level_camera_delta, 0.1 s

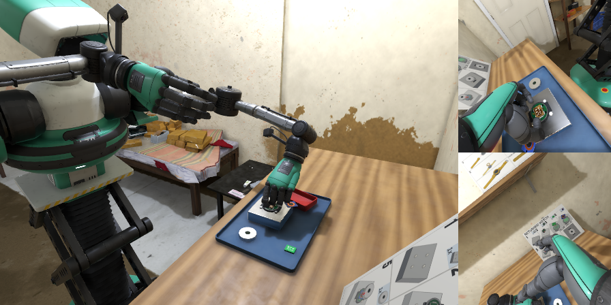R -57 103 540, 87 35 34, 34 6 -94, 96, tips 15 -12 123, 21 106 124, 4 106 125, -13 107 122, -28 104 102. L 112 451 676, -11 99 8, 56 -1 83, 20, tips 17 -22 107, 17 -72 108, 6 -43 74, -10 -40 66, -21 -39 60. Base. Camera 502, -1 39 92, 100 3 0

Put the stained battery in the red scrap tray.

R500500500 L500501500500502500499t500500500i500500500m500500500l500500500 B500500500
